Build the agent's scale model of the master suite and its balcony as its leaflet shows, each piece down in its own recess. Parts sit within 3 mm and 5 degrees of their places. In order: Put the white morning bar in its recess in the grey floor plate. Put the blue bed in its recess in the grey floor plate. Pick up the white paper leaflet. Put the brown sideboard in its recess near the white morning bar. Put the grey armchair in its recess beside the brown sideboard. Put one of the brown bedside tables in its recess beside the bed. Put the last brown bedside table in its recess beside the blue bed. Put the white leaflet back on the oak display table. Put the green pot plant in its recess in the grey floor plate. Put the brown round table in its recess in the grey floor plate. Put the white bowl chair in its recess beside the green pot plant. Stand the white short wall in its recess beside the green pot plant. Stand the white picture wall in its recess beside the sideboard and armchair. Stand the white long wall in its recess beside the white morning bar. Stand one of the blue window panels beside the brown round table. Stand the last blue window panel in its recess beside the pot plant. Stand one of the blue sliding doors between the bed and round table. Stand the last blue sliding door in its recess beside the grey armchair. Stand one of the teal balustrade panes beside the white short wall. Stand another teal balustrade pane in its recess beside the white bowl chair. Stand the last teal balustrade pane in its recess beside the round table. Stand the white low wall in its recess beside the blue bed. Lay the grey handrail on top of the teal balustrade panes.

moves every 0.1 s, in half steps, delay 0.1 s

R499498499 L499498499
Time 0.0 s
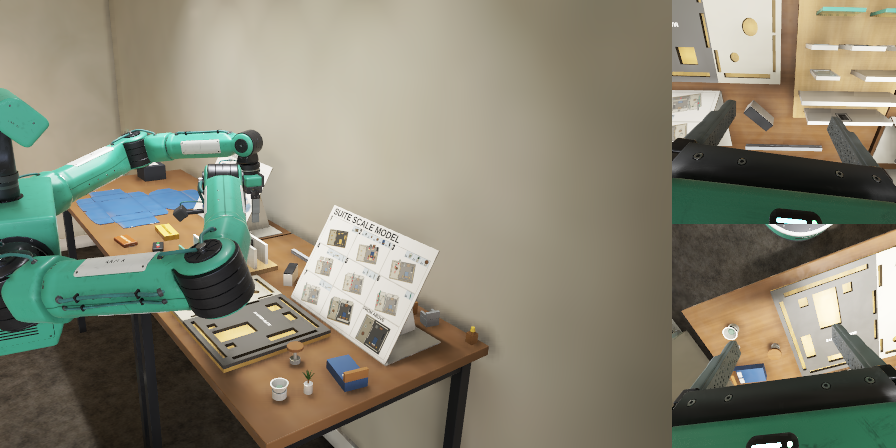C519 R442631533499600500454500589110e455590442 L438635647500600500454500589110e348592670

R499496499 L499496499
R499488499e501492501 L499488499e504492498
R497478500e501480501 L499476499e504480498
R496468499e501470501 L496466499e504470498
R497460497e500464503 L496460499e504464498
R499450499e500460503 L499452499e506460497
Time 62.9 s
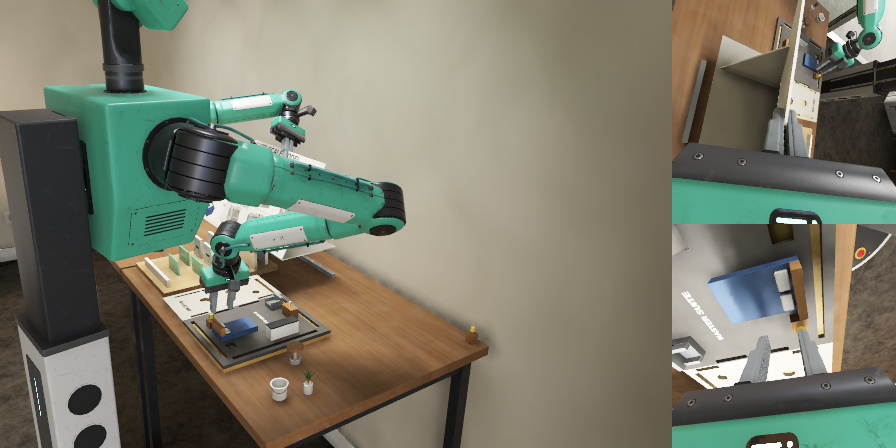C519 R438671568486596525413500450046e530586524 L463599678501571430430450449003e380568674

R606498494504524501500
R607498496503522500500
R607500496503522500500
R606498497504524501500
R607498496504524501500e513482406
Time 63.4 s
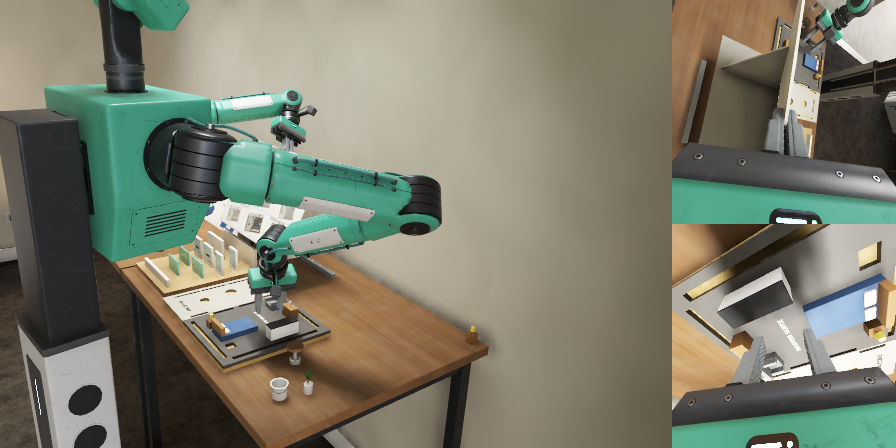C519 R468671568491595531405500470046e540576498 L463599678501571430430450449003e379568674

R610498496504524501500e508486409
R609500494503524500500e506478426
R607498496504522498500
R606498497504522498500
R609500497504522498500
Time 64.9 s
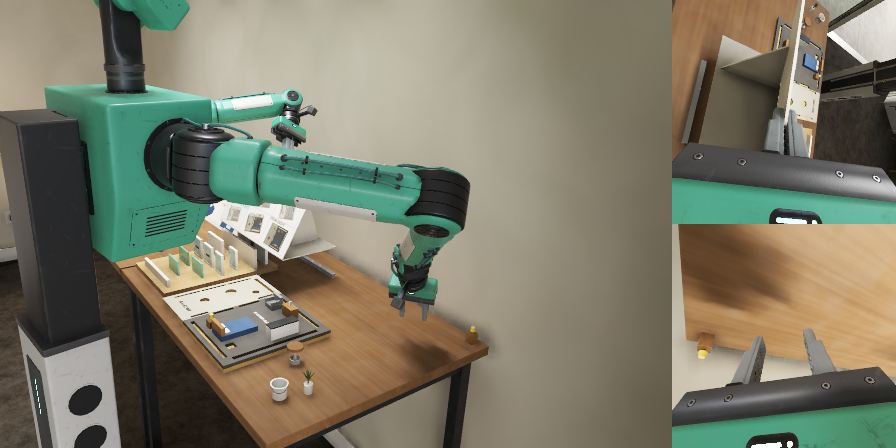C519 R560670566515591540407500536046e541565469 L464599678501571430430450449003e379568674

R607498493506524497500
R604498493504524498500
R592502495503524497500
R572504496501522496500
R539500496501514496500
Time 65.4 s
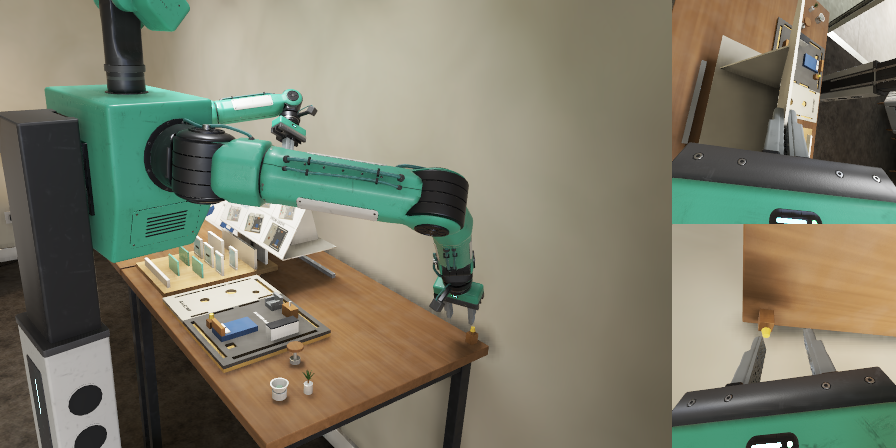C519 R586671565524589539416499554046e541567474 L464599678501571430430450449003e379568674

R510498498501504499500
hold
hold
hold
hold
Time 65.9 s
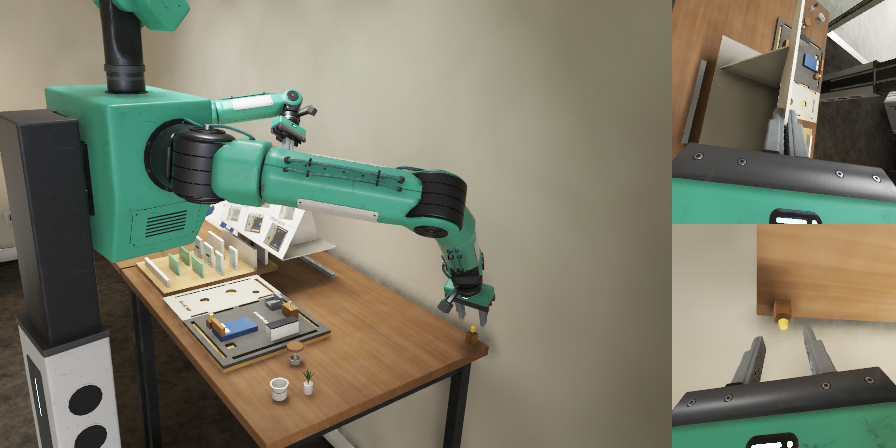C519 R592671565528588538419500559046e541568475 L464599678501571430430450449003e379568674

R494498500
hold
R494496500
hold
hold
R499498499
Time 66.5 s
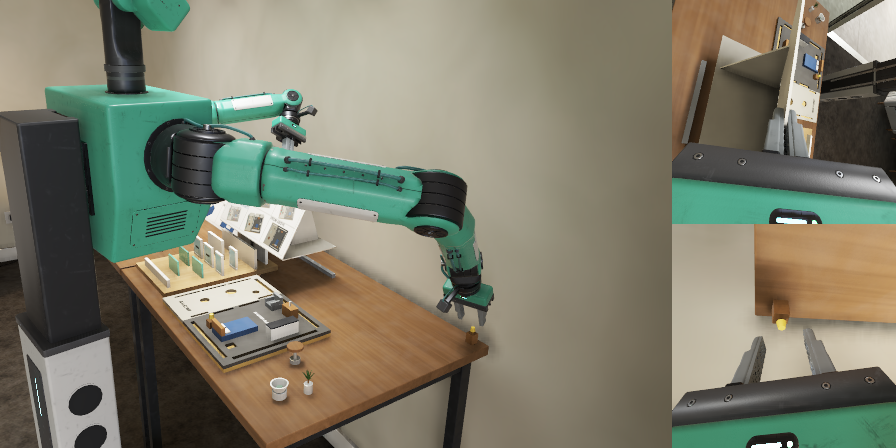C519 R591671565528588538419500559046e541568475 L464599678501571430430450449003e379568674

R500500500497508503500
R503502503492520509500
R506504505488528513500
R505504507485530513500
R503504506485530513500
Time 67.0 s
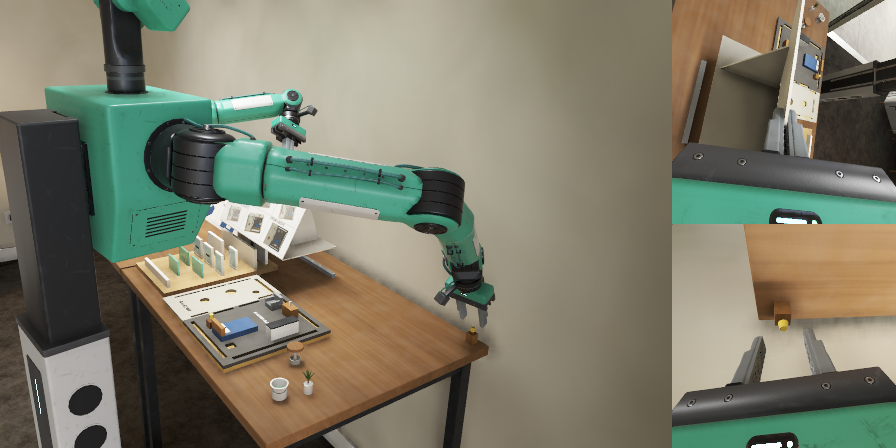C519 R592672566525593525432499573046e542569483 L464599678501571430430450449003e379568674

R506504505488532513500
R503520503490524510500
R500546500
R499554499497502500490e490534537
R498542496
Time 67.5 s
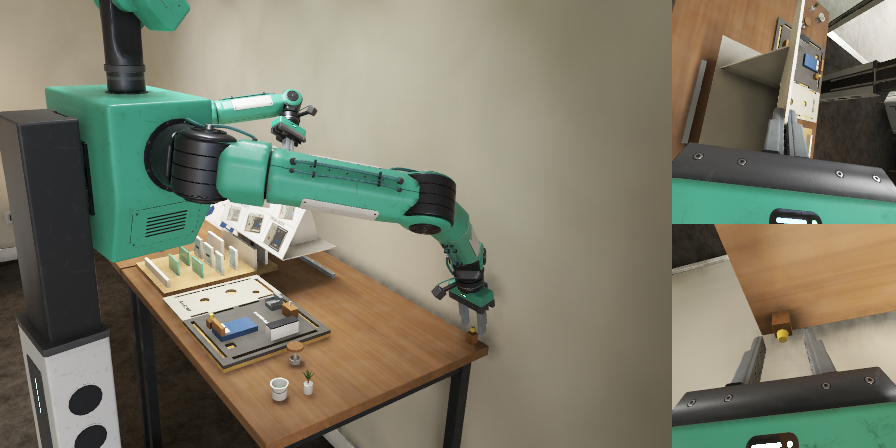C519 R593681567521597514445500584040e541574494 L464599678501571430430450449003e379568674

R499520499
R497506497
hold
hold
R499498499500500500464
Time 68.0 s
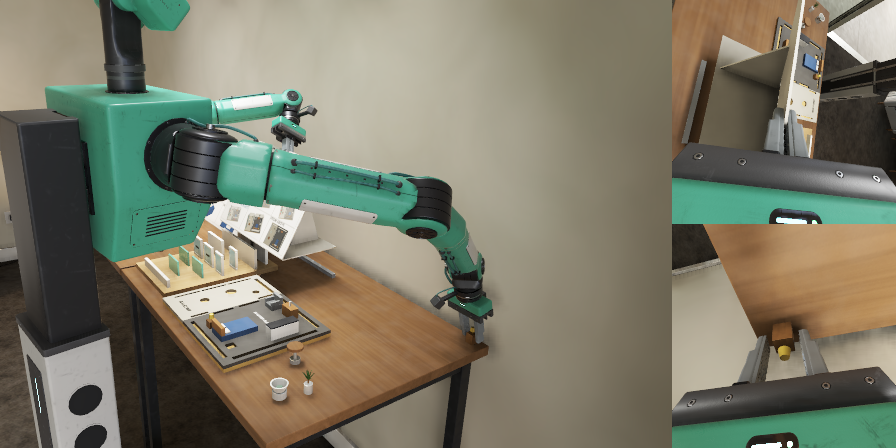C519 R593684567522597514445500584036e540576495 L464599678501571430430450449003e379568674

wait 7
R499496499
hold
hold
R494484495
R486470492500502500500
